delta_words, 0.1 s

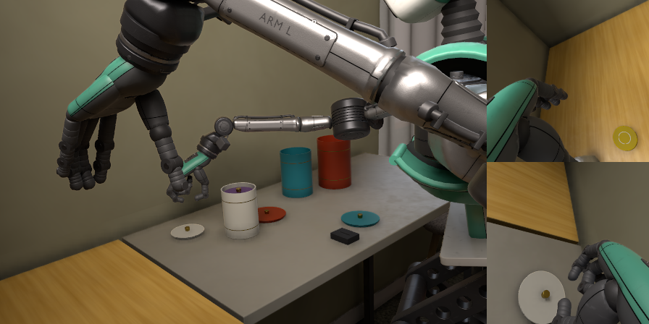R -176 392 1108, -4 100 -2, -98 -4 -20, 14, tips 18 26 106, 18 67 108, 6 43 74, -10 40 66, -21 39 59. L -131 131 467, 1 100 0, 89 -1 -46, 96, tips 15 12 123, 21 -106 124, 4 -106 125, -13 -107 122, -28 -104 102. Base. Camera 477, -2 26 97, 100 8 0

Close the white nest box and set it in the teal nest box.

R left 14 down 39 away 1 tipaway 1 cw 2t500500500i500499500m500500500r500500500l500500499 L right 0 tipaway 0 B500500500
